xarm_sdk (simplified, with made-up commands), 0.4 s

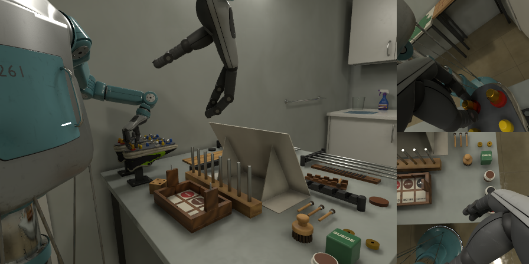R 412 -6 423, -72 23 -66, 69 19 -69, 96, tips 15 -12 123, 21 106 124, 4 106 125. L 59 532 184, 0 0 -100, 48 88 0, 6, tips 15 -32 124, 19 -62 126, 7 -45 62. Base. Camera 482 -394 416, -13 97 -18, 99 13 -4
right.set_servo_cartesian([412.2, -5.8, 423.4, -133.3, -17.2, 88.0])
right.set_gripper_position(850)
right.move_thumb(15.0, -12.1, 123.1)
right.move_index(21.2, 105.7, 124.2)
right.move_middle(4.0, 106.3, 125.3)
left.set_servo_cartesian([59.2, 531.7, 184.4, -179.9, 0.3, 151.2])
left.set_gripper_position(57)
left.move_thumb(15.4, -32.1, 124.4)
left.move_index(18.6, -61.9, 125.6)
left.move_middle(6.8, -45.2, 62.2)
base.move(0.0, 0.0, 0.0)

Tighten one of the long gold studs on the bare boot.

right.set_servo_cartesian([412.5, -5.9, 423.3, -133.3, -17.2, 88.0])
right.move_thumb(15.0, -12.0, 123.1)
right.move_index(21.2, 105.6, 124.3)
left.set_servo_cartesian([59.2, 532.2, 184.4, -179.8, 0.1, 151.1])
left.set_gripper_position(97)
left.move_thumb(15.4, -29.1, 124.4)
left.move_index(19.6, -64.9, 125.6)
left.move_middle(6.8, -45.2, 63.2)
base.move(-0.1, -0.1, 0.0)
